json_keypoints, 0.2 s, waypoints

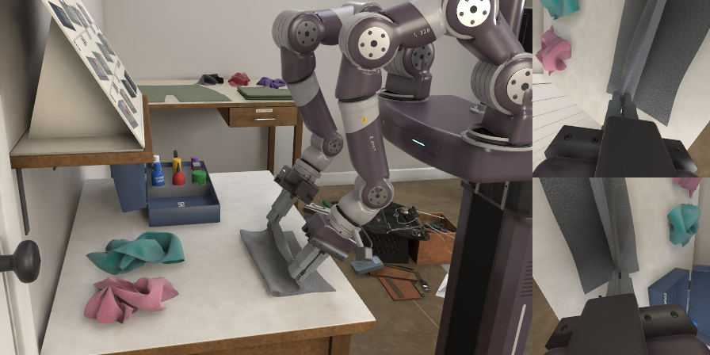R 397 -124 52, 59 11 -80, 81 -1 59, 3. L 407 117 44, 58 -12 -80, -81 -10 -57, 8. Base. Camera 694 976 574, -23 -91 -35, -97 23 3
{"right": {"points": [326.0, -137.2, 147.7, 387.4, -123.7, 44.8, 406.0, -123.9, 58.5]}, "left": {"points": [337.1, 131.5, 140.7, 395.7, 115.1, 36.3, 418.3, 117.9, 52.3]}, "base": [0.0, 0.0, 0.000]}

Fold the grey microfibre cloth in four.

{"right": {"points": [310.0, -138.4, 137.7, 373.2, -124.3, 35.9, 393.1, -124.6, 51.4]}, "left": {"points": [325.2, 132.7, 133.5, 387.0, 115.5, 31.3, 406.3, 118.0, 45.4]}, "base": [0.1, 0.0, 0.000]}
